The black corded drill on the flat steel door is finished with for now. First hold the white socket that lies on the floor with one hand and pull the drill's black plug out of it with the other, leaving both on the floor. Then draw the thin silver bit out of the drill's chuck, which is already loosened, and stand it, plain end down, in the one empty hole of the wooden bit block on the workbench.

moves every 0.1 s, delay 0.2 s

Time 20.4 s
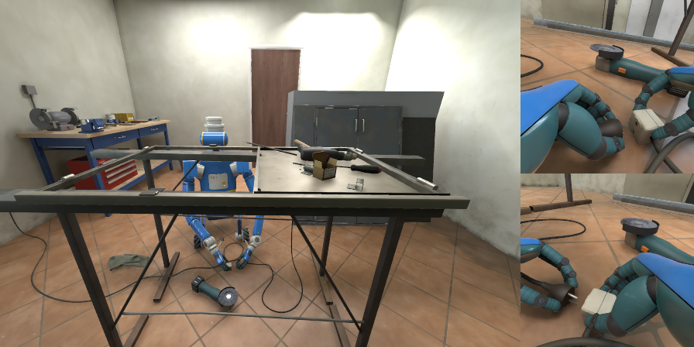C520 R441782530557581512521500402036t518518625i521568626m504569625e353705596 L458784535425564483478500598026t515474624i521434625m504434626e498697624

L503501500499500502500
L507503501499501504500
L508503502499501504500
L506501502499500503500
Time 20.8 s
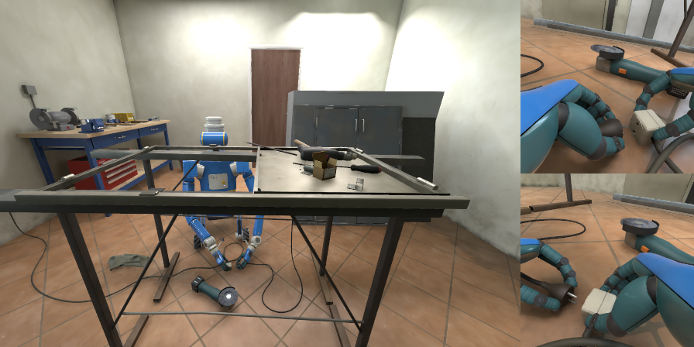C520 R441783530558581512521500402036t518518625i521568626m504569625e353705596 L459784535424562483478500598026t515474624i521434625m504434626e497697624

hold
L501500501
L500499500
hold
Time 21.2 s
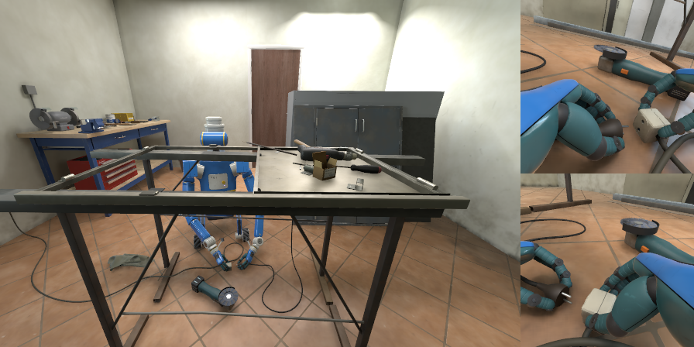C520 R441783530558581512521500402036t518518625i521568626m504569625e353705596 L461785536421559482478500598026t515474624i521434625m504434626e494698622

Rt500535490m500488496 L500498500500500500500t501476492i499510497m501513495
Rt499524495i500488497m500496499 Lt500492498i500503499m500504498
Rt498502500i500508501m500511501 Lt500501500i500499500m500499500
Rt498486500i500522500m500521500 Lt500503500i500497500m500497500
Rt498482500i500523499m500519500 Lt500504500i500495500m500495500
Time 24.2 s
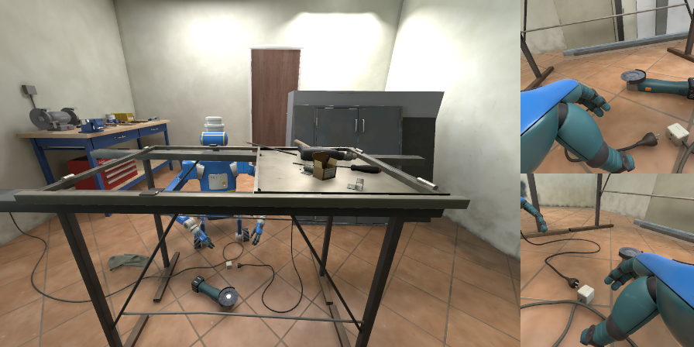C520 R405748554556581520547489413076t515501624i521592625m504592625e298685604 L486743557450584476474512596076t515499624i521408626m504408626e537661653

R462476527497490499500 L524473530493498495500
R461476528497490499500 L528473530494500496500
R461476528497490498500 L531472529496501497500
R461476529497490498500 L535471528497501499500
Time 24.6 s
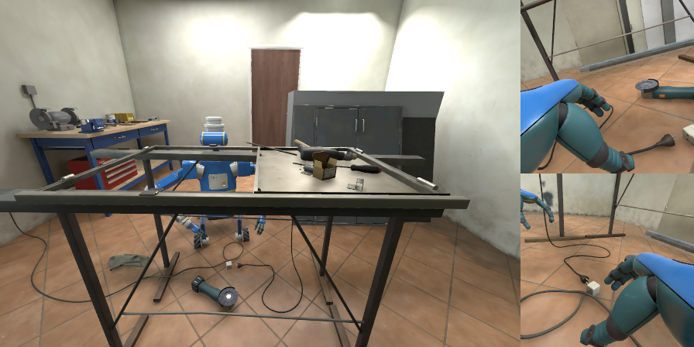C520 R388738566554581523559483421076t515501624i521592625m504592625e283661602 L496731570461585465472526593076t515499624i521408626m504408626e537654674

R462476528497490499500 L536471527499501500500
R463476528498490499500 L537470528500501500500
R465478527498491498500 L535469526
R467480525498491498500 L534470525500501500500e485484531
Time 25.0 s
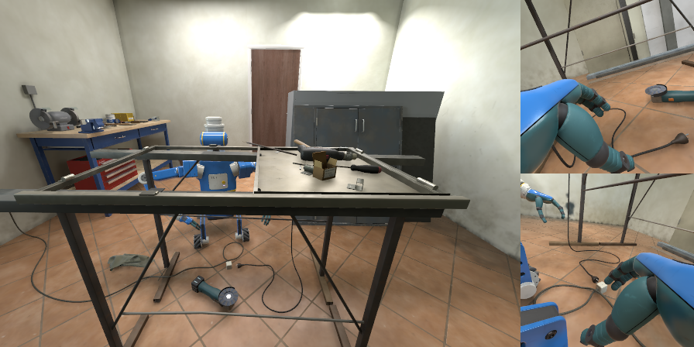C520 R372728578552581526569479431076t515501624i521592625m504592625e278634599 L509718582463585462474530592076t515499624i521408626m504408626e534643692

R471482522498492499500 L530472522
R475485519498493499500 L526476519
R480488515498494499500 L520480515499500500500
R485491511 L514485511
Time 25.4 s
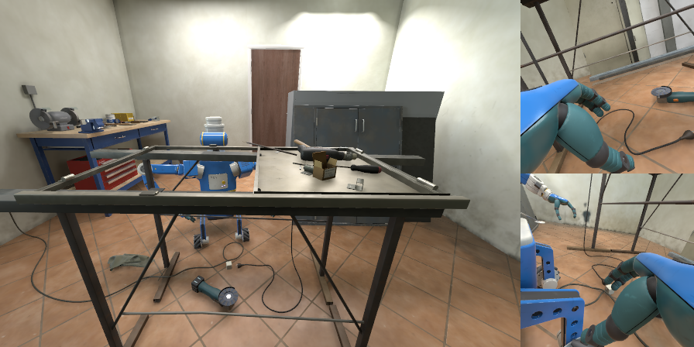C520 R358720589550581530576475440076t515501624i521592625m504592625e277619606 L523706592463585463476530592076t515499624i521408626m504408626e528635704

R490493508500497500500 L510489508
R495496504 L505494505
hold
L500499500
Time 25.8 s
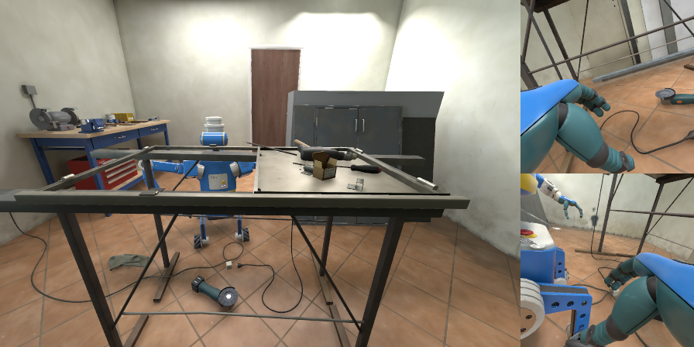C520 R351716594549582531580473446076t515501624i521592625m504592625e278612610 L529699597463585462476531592076t515499624i521408626m504408626e525633709

hold
hold
hold
R500498500 L500498500
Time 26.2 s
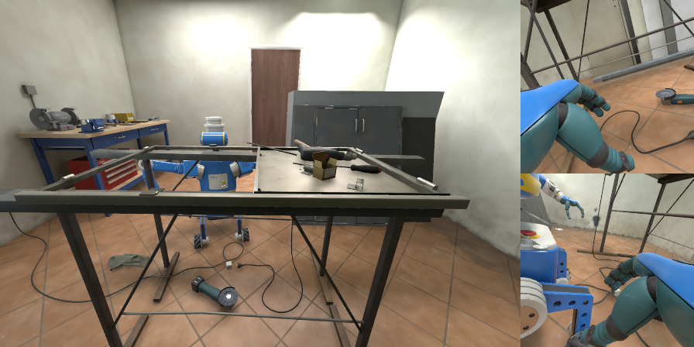C520 R351716594549581532580473446076t515501624i521592625m504592625e278612610 L529699597462585462476531592076t515499624i521408626m504408626e525633710

R500495500e500496500 L500495500e500496500
R500491500e500492499 L500491501e500492500
R500487500e500487499 L500486501e500487500
R500483500e500484500 L500482500e500484500
R500478500e500479501 L499478500e500480500
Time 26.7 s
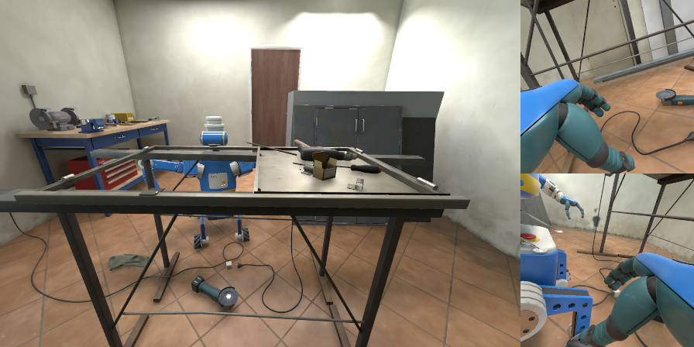C520 R351713594549581532580473446076t515501624i521592625m504592625e278610610 L530697597462585462476531592076t515499624i521408626m504408626e524631710

R500475501e500476502 L499475500e500477500
R500474501e500475502 L500474500e500476500
R500476500e500477501 L500476500e500478500
R499478500e500479500 L500478501e500479500
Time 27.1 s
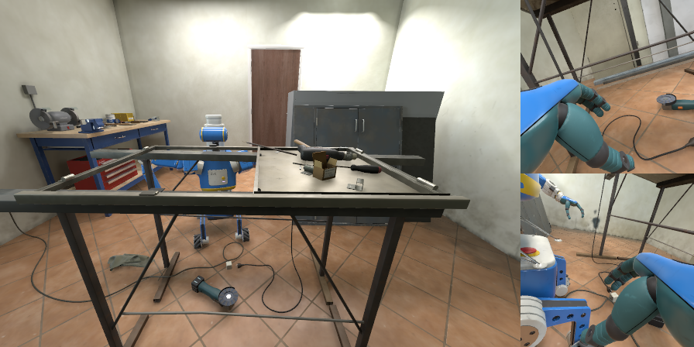C520 R351704594549581532580473446076t515501624i521592625m504592625e278601611 L529687597463585462476531592076t515499624i521408626m504408626e524623710

R499479500e500480500 L500479501e500480500
R500478500e500479500 L500478501e500479500
R500478500e500479500 L500477500e500479500
R500479500e500479500 L500478500e500479500
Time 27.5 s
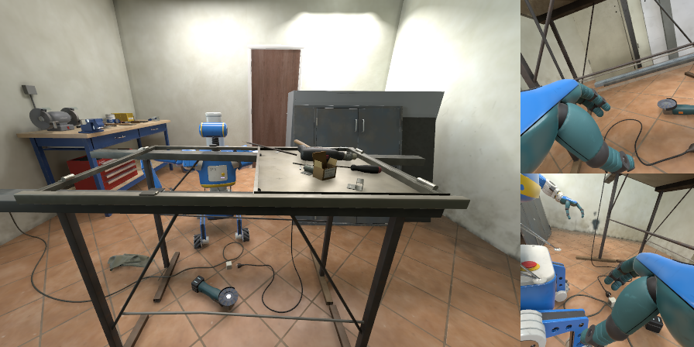C520 R351694594549581532580473446076t515501624i521592625m504592625e278592611 L529678597463585462476531592076t515499624i521408626m504408626e524613710

R500480501e500481500 L500480500e500481500
R500480501e500481500 L500480500e500481500
R500480500e500481500 L500480500e500481500
R500480500e500481500 L500479500e500481500
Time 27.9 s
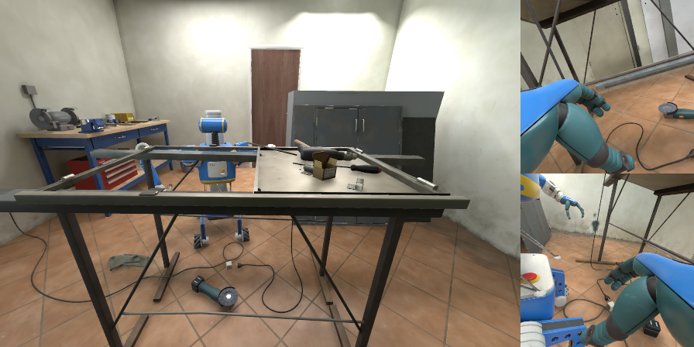C520 R351686594549581532580473446076t515501624i521592625m504592625e278583611 L529669597463585462476531592076t515499624i521408626m504408626e524604710

R500480500e500481500 L500480501e500481500
R500481500e500481499 L500481501e500482500
R500479500e500480499 L500480500e500481500
R499477500e500478500 L500477500e500478500
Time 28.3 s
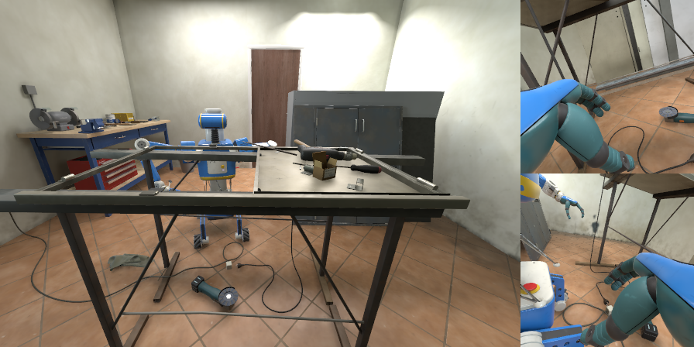C520 R351677594549581532580473446076t515501624i521592625m504592625e278575611 L529661597462585462476531592076t515499624i521408626m504408626e524596710

R499478501e500479500 L499478501e500478500
R500479501e500479500 L499478501e500479500
R500478500e500479500 L500478500e500480500
R500478500e500479500 L500478500e500479500
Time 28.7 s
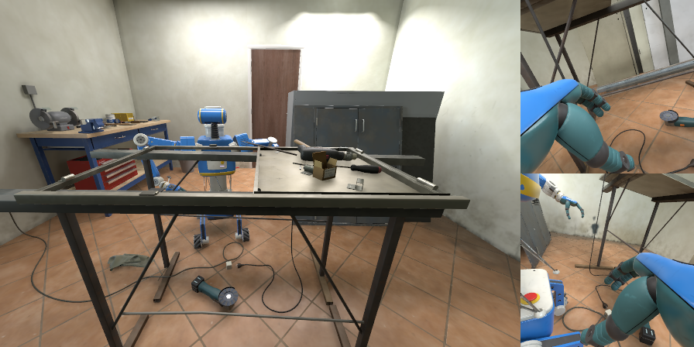C520 R351669594549581532580473446076t515501624i521592625m504592625e278566611 L529652597462585462476531592076t515499624i521408626m504408626e524587710

R500479500e500480500 L500478500e500479500
R500480500e500481500 L500479500e500480500
R500480500e500481500 L500480500e500482500
R500480501e500481500 L500480501e500482500
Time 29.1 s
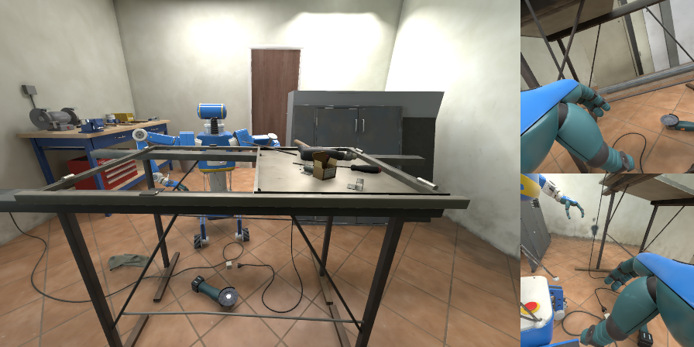C520 R351660594549581532580473446076t515501624i521592625m504592625e278557611 L529643597463585462476531592076t515499624i521408626m504408626e524579710

R500479501e500480500 L500479501e500480500
R499479500e500480500 L499479500e500480500
R500480500e500481499 L499480500e500481500
R500483500e499483498 L500482500e500483500
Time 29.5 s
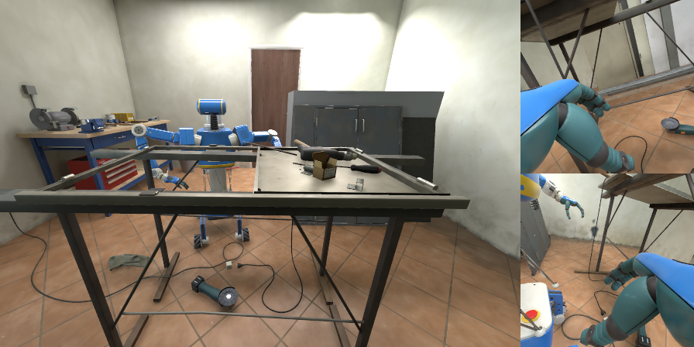C520 R351651594549581532580473446076t515501624i521592625m504592625e278549611 L530635597463585462476531592076t515499624i521408626m504408626e524570710

R500486501e499486497 L500486501e500485499
R500490501e499491498 L500490501
R500495500
hold
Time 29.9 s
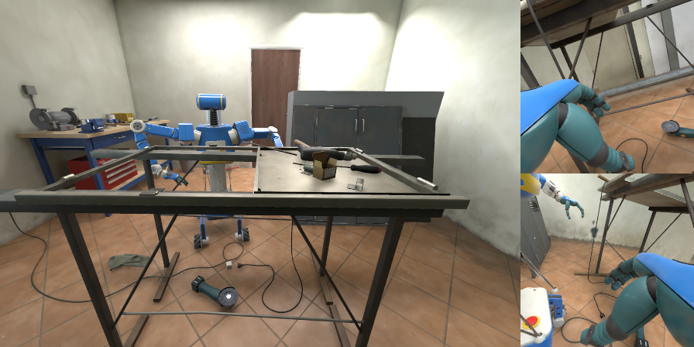C520 R351645594548582532580473446076t515501624i521592625m504592625e278542610 L529629597462585462476531592076t515499624i521408626m504408626e524563710

hold
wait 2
R500498501 L500498500
R500495501 L500495500
R500491500e500492500 L500491500e500493500
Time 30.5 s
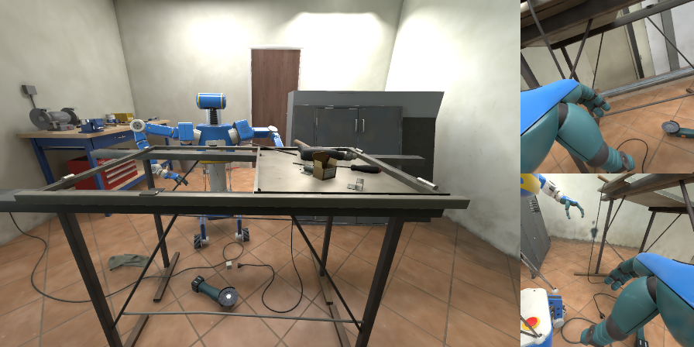C520 R351645594549581532580473446076t515501624i521592625m504592625e277541610 L529628597462585462476531592076t515499624i521408626m504408626e524562710

R500487500e500488499 L499487500e500488500
R499483500e500484499 L500483500e500484500
R500480501e500481500 L500479501e500480500
R500476501e500477501 L500475501e500477500
